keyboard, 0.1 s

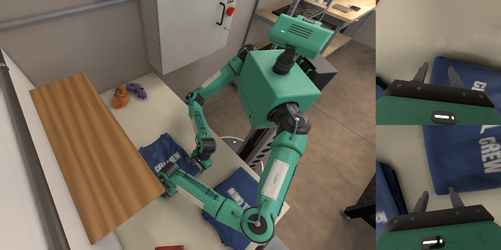R 107 939 382, -11 99 -13, -63 3 78, 53. L -64 938 248, -11 99 -12, -63 2 78, 53. Base. Camera 1776, 4 81 58, 100 -5 0

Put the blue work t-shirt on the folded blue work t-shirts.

R> a2 f6 i2 j1 L> a1 f6 i2 j1
